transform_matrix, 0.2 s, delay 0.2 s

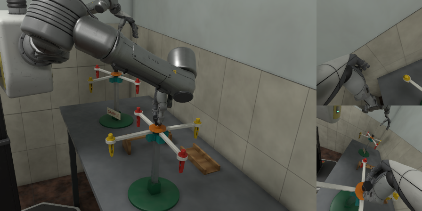R 324 -518 312, -10 4 -99, 50 87 -1, 26, tips 15 28 134, 25 70 135, 7 70 135, -11 47 60. L 658 229 432, 0 0 -100, -100 0 0, 104, tips 9 10 133, 25 -112 135, 7 -113 135, -11 -113 131. Base. Camera -200 -1175 705, 57 72 -39, 80 -60 5
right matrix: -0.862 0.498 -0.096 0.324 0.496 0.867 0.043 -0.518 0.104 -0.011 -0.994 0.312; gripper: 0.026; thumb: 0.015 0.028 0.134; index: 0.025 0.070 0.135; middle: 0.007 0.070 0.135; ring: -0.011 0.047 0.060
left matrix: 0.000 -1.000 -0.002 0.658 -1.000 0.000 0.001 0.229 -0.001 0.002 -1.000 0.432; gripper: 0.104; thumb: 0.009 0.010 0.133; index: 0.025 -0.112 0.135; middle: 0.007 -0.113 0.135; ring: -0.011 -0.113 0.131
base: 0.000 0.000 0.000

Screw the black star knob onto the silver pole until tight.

right matrix: -0.269 0.963 -0.035 0.322 0.958 0.271 0.094 -0.519 0.100 -0.008 -0.995 0.313; gripper: 0.027; thumb: 0.015 0.026 0.134; index: 0.025 0.071 0.135; middle: 0.007 0.071 0.135
left matrix: 0.000 -1.000 -0.002 0.658 -1.000 0.000 0.000 0.230 0.000 0.002 -1.000 0.432
